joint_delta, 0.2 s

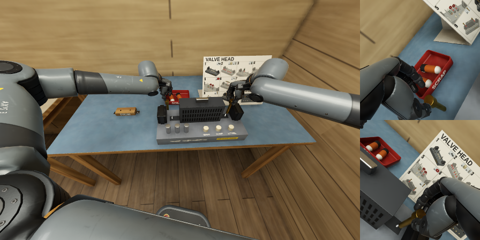R joints 78 72 -78 113 66 -53 49, 631 -152 973, 0 -1 -100, 94 33 0, 15, tips 16 32 123, 25 63 124, 6 64 124, -14 43 56. L joints 83 70 -94 104 62 -43 58, 669 197 921, 1 0 -100, -98 18 -1, 32, tips 17 -23 124, 26 -71 125, 6 -71 125, -13 -40 66. Torso joints 604. Camera 128 15 1356, 65 12 -75, 19 -98 0

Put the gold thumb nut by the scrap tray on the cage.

R501500500500501500500485t505533484i498480492m500481490r500500500 L499500501500499502501501t500500500i500500500r500500500
